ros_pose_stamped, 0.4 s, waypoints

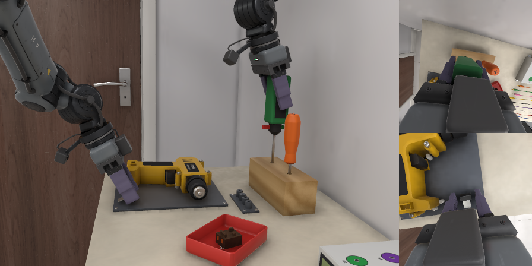R 123 -113 20, 46 0 -89, 0 -100 0, 44. L 456 -80 207, 34 2 -94, 6 -100 0, 46. Base. Camera 126 -878 297, 18 96 -19, 98 -18 2
right_pose: {position: {x: 0.1232, y: -0.1132, z: 0.0203}, orientation: {x: -0.972, y: 0.000, z: -0.236, w: 0.002}}
right_gripper: {position: 0.0442}
left_pose: {position: {x: 0.4564, y: -0.0795, z: 0.2067}, orientation: {x: -0.985, y: -0.030, z: -0.171, w: 0.003}}
left_gripper: {position: 0.0461}
base: {forward: 0.0000, left: 0.0000, turn_left: 0.000}

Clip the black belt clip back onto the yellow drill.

right_pose: {position: {x: 0.1235, y: -0.1130, z: 0.0183}, orientation: {x: -0.972, y: 0.000, z: -0.235, w: 0.002}}
left_pose: {position: {x: 0.4564, y: -0.0799, z: 0.1642}, orientation: {x: -0.985, y: -0.029, z: -0.172, w: 0.002}}
left_gripper: {position: 0.0368}
base: {forward: -0.0001, left: 0.0000, turn_left: 0.000}
